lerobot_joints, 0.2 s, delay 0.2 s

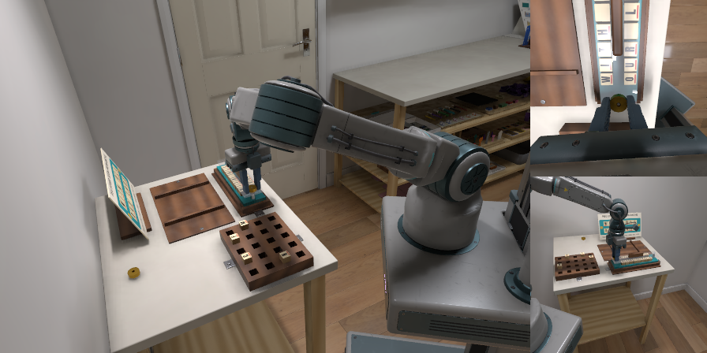R joints -38 61 -79 112 66 70 162, 512 -119 69, 1 0 -100, -76 -65 0, 24. Torso joints 518. Base. Camera 243 714 615, 23 -83 -51, -97 -22 -8
{"j1.pos": -37.7, "j2.pos": 61.2, "j3.pos": -79.0, "j4.pos": 111.9, "j5.pos": 66.3, "j6.pos": 70.2, "j7.pos": 161.9, "grip.pos": 22, "t1.pos": 518.4, "forward.pos": 0.0, "left.pos": 0.0, "turn_left.pos": 0.0}

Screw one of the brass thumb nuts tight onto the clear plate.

{"j1.pos": -37.7, "j2.pos": 61.9, "j3.pos": -79.4, "j4.pos": 111.8, "j5.pos": 66.8, "j6.pos": 70.7, "j7.pos": 167.6, "grip.pos": 0, "t1.pos": 518.5, "forward.pos": 0.0, "left.pos": 0.0, "turn_left.pos": 0.0}
